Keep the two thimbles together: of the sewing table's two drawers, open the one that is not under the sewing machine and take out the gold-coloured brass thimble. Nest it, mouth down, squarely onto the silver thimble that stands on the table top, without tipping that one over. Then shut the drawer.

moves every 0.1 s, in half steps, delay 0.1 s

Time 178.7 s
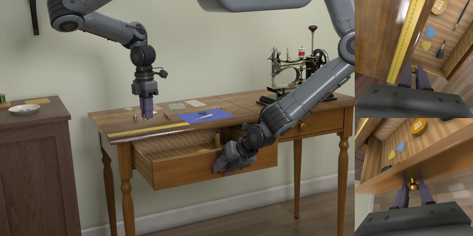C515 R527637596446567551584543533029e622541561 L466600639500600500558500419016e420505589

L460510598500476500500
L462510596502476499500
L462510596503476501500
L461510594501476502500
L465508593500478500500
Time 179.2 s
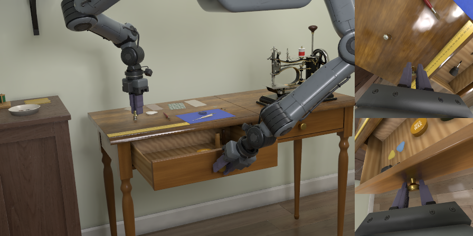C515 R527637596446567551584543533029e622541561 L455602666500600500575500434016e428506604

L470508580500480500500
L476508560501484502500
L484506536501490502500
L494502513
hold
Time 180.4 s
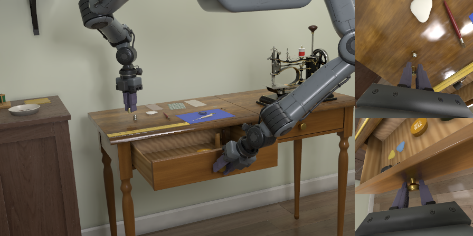C515 R527637596446567551584543533029e622541561 L449604681500600500583500444016e436505615

hold
L511502513
L519506527
L520510531
L516512524
L510512515
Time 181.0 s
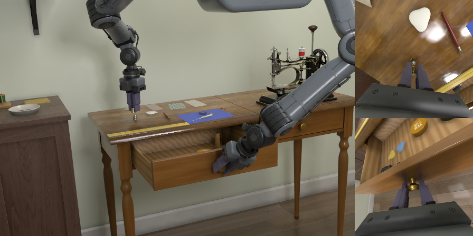C515 R527637596446567551584543533029e622541561 L452605687500600500583500444016e442506621

L505512509502500499500
L503510501
L503510497
L504508499
L502508499
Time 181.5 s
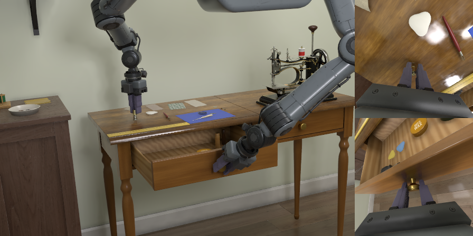C515 R527637596446567551584543533029e622541561 L453608688500600501583500444016e444507622

L502508499
L501508497
hold
hold
L502500499
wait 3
L502504499
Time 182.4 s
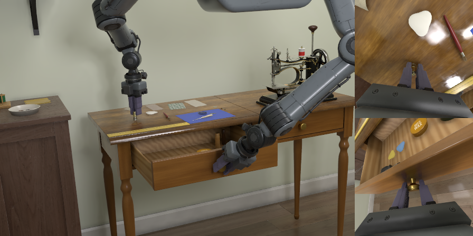C515 R527637596446567551584543533029e622541561 L453609688500600501583500444016e445508622

L502508499
L501510497
L501510497
hold
hold
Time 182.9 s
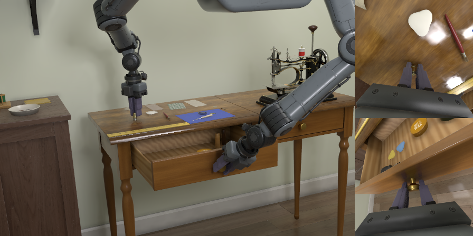C515 R527637596446567551584543533029e622541561 L452610688500600500583500444016e446508623

L502506499500500500526
hold
hold
hold
hold
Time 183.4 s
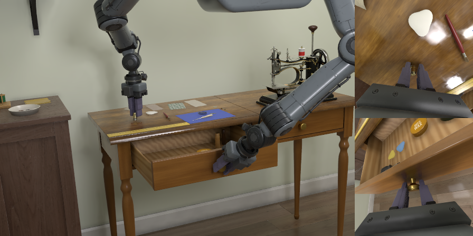C515 R527637596446567551584543533029e622541561 L452611688500600500583500444035e446508623

hold
L502486499
L502462499
R502502506 L499434498
R493502526 L501414497
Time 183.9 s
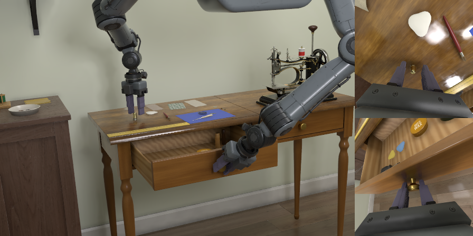C515 R527637596446567551584543533029e622541561 L453605688500600501583500444042e442505621

R483502556 L500404500e464448496
R471502586 L498402505e468434501
R467502598 L498414505e476434505
R466502596 L501434502e485446506
R468502591 L500460500e491462504
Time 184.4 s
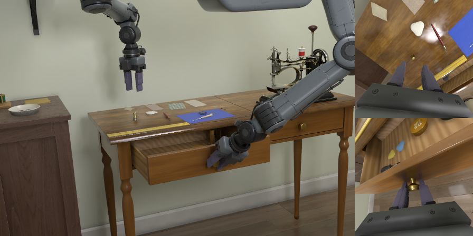C515 R521637612446567550584543533029e619546570 L453581688500600501583501444042e434489621

R468502591 L500482500
R467502594
R467502594
R466502592
R469502587e461514545
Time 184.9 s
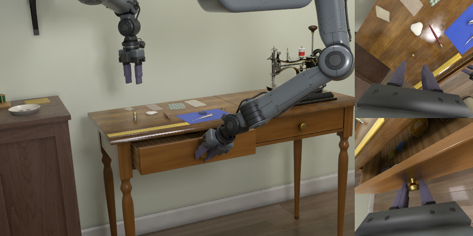C515 R512637635446567550584543533029e611552582 L453577687500600500583500444042e433487621

R472502579
R477502569
R481502556
R485502544
R489502534 L501500502
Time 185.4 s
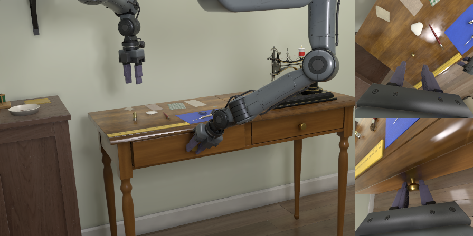C515 R506637652446567550584543533029e605554591 L453577687500600500583500444042e433487621

R492502529
R493502522
hold
R496502512
hold
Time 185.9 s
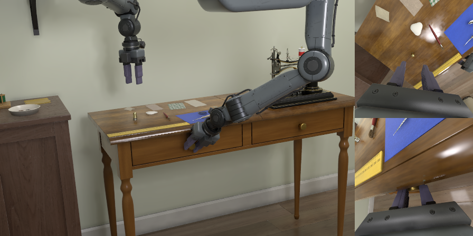C515 R504637655446567550584543533029e603554593 L453578687500600500583500444042e433487621

hold
hold
hold
L496496506
L495496508
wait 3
R496502512502500499531
hold
L499498503
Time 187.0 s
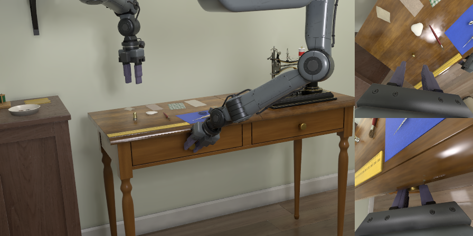C515 R504637655446567550584543533029e603555593 L452577688500600500583500444042e434487621

hold
hold
hold
hold
hold
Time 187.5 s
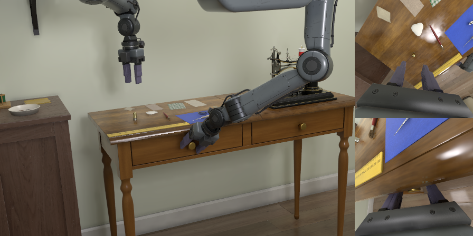C515 R504637656446567551584542533060e603555594 L452577688500600500583500444042e434487621

R505494502500500500500
R517478489
R532462471
R542452452e557488446
R544448451
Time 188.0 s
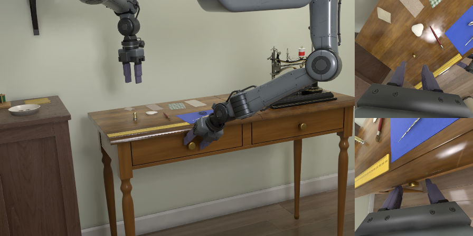C515 R510630650446567551584542533060e612553587 L452577688500600500583500444042e434487621

R536456461
R523470476
R509486490
hold
hold
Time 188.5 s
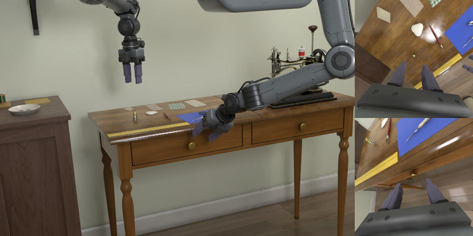C515 R516623644446567551584542533060e620551581 L452577688500600500583500444042e434487621

hold
hold
hold
hold
hold
